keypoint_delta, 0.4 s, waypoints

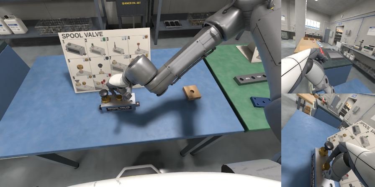R -100 494 340, 0 100 0, -89 0 46, 13, tips 15 28 135, 16 68 136, 7 47 80, -11 43 71. L -545 246 232, -14 66 74, 98 17 3, 104, tips 9 10 133, 25 -112 135, 6 -113 135, -11 -113 131. Base. Head -6 54. Camera 577, 0 81 59, 100 0 0

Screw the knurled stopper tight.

R500500500485500502515500499t502519495i503483494m500500494r500500495 L500500500501500500501500500 E501500
